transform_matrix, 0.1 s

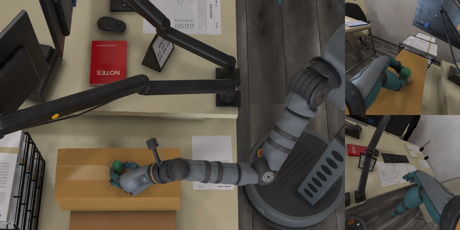R 382 6 562, 0 0 -100, 100 0 0, 96, tips 15 -12 123, 21 106 124, 4 106 125, -13 107 122, -28 104 102. L 315 685 372, 71 -2 -70, -4 -100 -1, 10, tips 16 -33 124, 24 -58 125, 7 -59 125, -10 -42 57, -22 -41 53. Camera -185 958 2008, 29 -29 -91, -69 -73 1
right matrix: 0.001 1.000 -0.001 0.382 1.000 -0.001 -0.001 0.006 -0.001 -0.001 -1.000 0.562; gripper: 0.096; thumb: 0.015 -0.012 0.123; index: 0.021 0.106 0.124; middle: 0.004 0.106 0.125; ring: -0.013 0.107 0.122; little: -0.028 0.104 0.102
left matrix: 0.702 -0.038 0.711 0.315 -0.033 -0.999 -0.020 0.685 0.712 -0.009 -0.702 0.372; gripper: 0.010; thumb: 0.016 -0.033 0.124; index: 0.024 -0.058 0.125; middle: 0.007 -0.059 0.125; ring: -0.010 -0.042 0.057; little: -0.022 -0.041 0.053

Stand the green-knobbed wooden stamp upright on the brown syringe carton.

right matrix: 0.001 1.000 -0.001 0.382 1.000 -0.001 0.000 0.007 0.000 -0.001 -1.000 0.562
left matrix: 0.709 -0.037 0.704 0.314 -0.026 -0.999 -0.026 0.684 0.705 0.000 -0.710 0.368; gripper: 0.000; thumb: 0.016 -0.041 0.122; index: 0.023 -0.055 0.124; middle: 0.006 -0.055 0.124; ring: -0.010 -0.041 0.058; little: -0.021 -0.041 0.053
